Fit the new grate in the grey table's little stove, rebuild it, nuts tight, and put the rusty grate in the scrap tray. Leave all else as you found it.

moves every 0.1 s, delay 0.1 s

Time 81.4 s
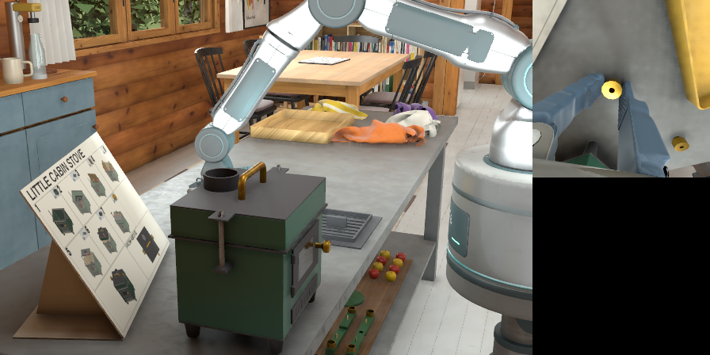C517 R474649588499600500591501542028e537513579

hold
hold
R502495500
R504486501
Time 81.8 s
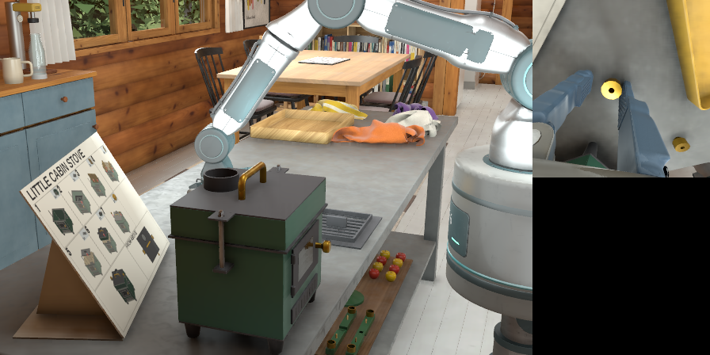C517 R474649588499600500591501542044e537513579

R504468502
R503450501500501500500
R502436496500507500486
R504431489500518499500
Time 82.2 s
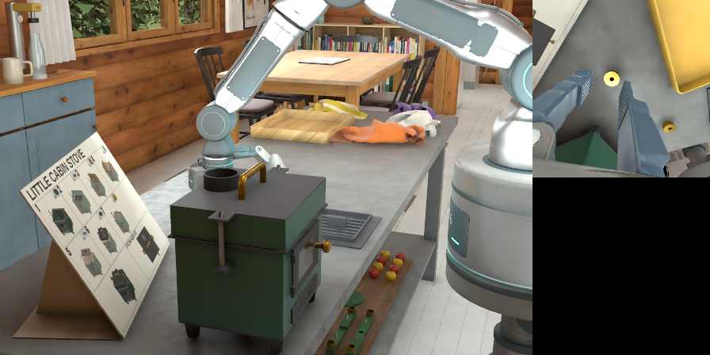C517 R475634588498600500591501541044e541504579

R506430480500533499500
R508430471500547499500
R510429466500556499500
R512429464499560499500
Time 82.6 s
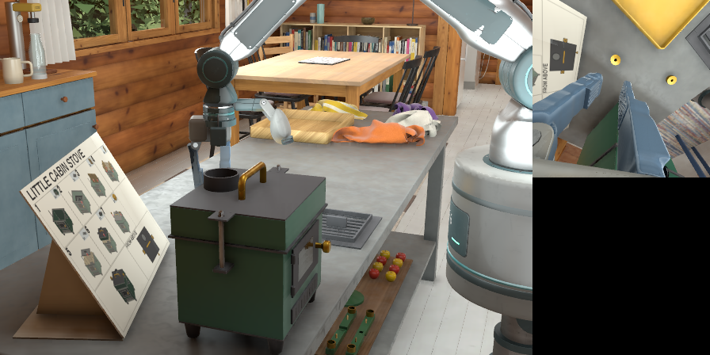C517 R477606580499600501600501492030e552485574

R511431464499562500500
R511434463499562500500
R511446463499561499500
R511463464499561499500
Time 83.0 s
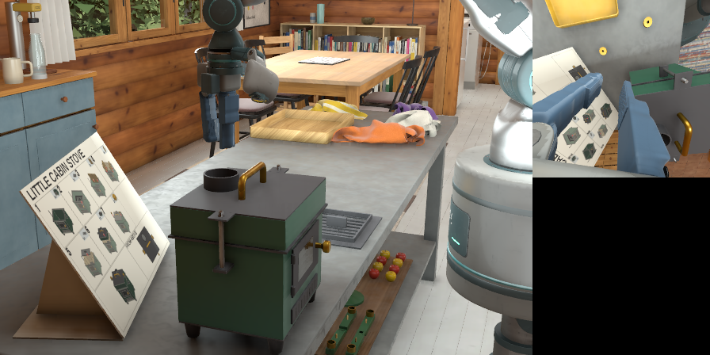C517 R481578565498600501559502419030e565470566

R511481464499561499500
R511493464500561500500
R512499464500561500500
R512501465499561500500
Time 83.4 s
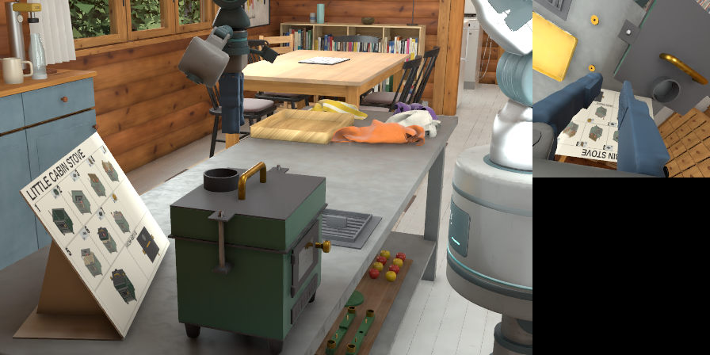C517 R485571551499600501477501403030e571466560

R511500465499561501500
R511500466499561501500
R512500465500561500500
R511500465500561500500
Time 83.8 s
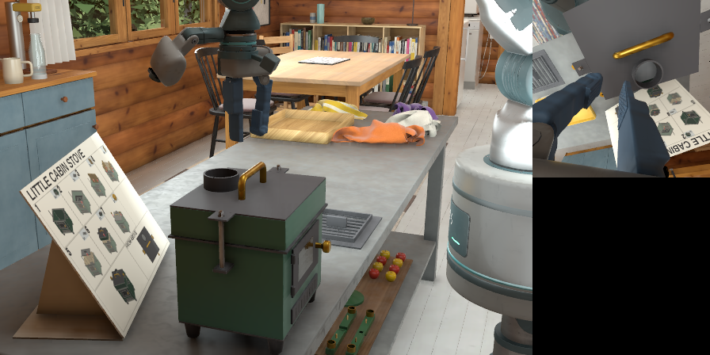C517 R489571536499600500411499453030e573465554

R510500468500556500500
R509501473499548500500
R507503482499534500500
R504508491500518500500
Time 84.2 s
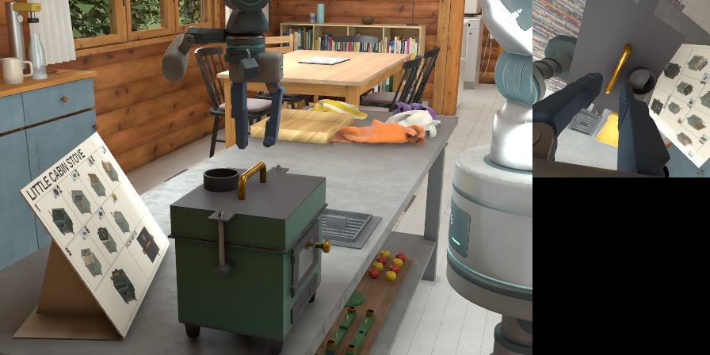C517 R493571524499600500403499525030e575464549

R502510498500507500500
R501510500
R501506501
R502504501
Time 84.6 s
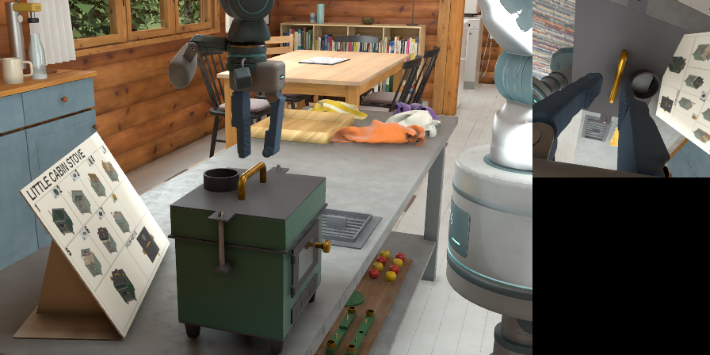C517 R493574522499600500407499536030e574465547

R502502501
hold
R501501501
hold
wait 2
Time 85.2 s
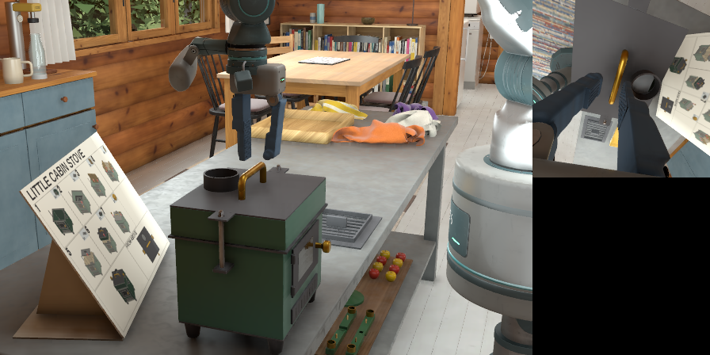C517 R493575522499600500406499535030e574466547

R501511501
R500521500
R500528500
R500525500
R503519501
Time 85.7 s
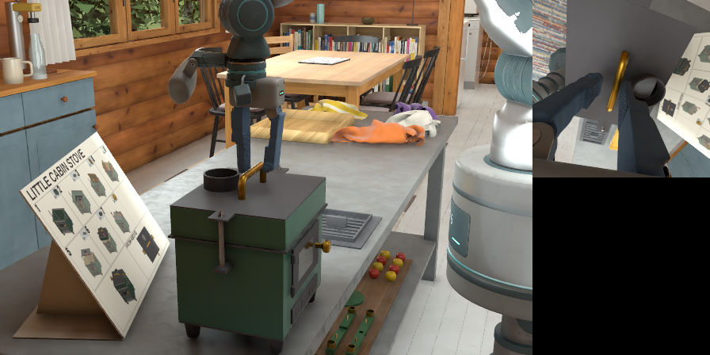C517 R493582522499600500406499535030e571468546

R504512500
hold
hold
hold
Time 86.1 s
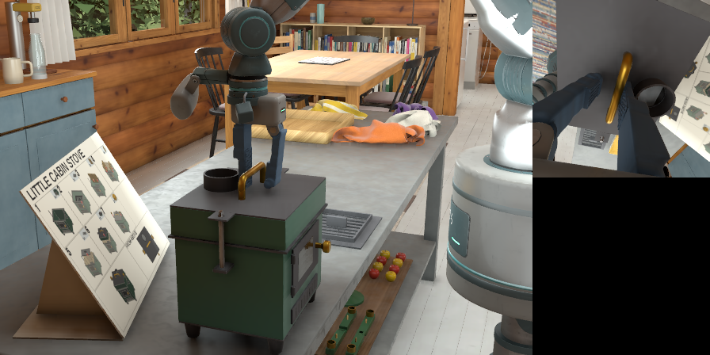C517 R493587521499600500406499535030e569470546

R501501501500500501470
hold
hold
hold
hold
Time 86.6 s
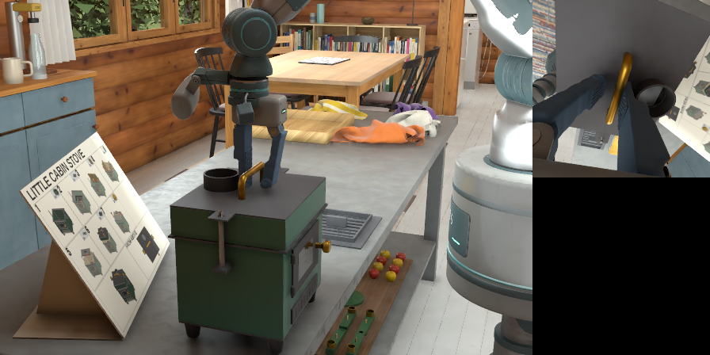C517 R493588521499600500406499535014e569469546

hold
R501495501
R501488501
R501474501
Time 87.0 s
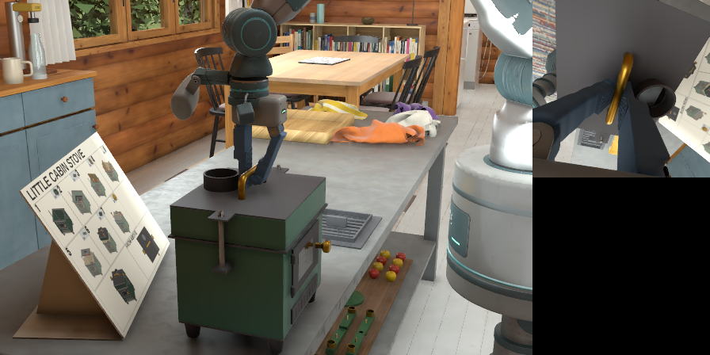C517 R493588521499600500406499535006e569469546

R501456501
R501445501
R501455501
R500472500
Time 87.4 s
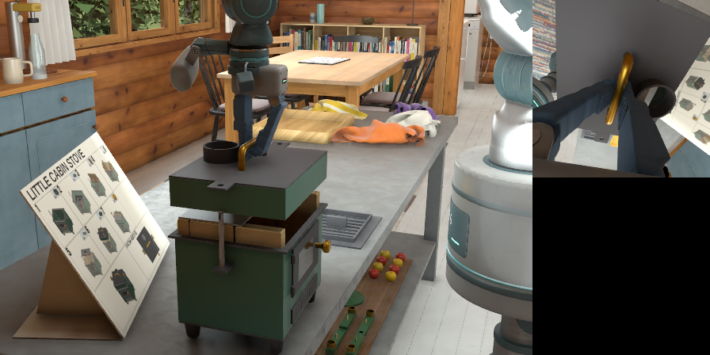C517 R494573522499600501406499535006e575465547

hold
R500494501
hold
hold
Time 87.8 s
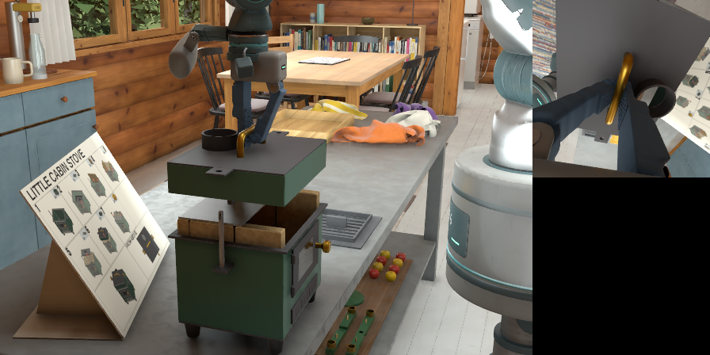C517 R493570522498600500406498535006e576464548

hold
hold
R505487510499497499500
R509481522499495499500
R516481541500492500500
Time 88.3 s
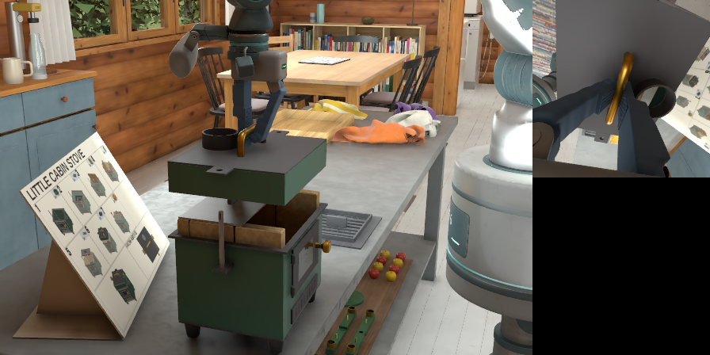C517 R494569522499600500406499534006e577463549

R521488555501490500500
R525493563501488499500
R524494565500487499500
R525495565500487499500
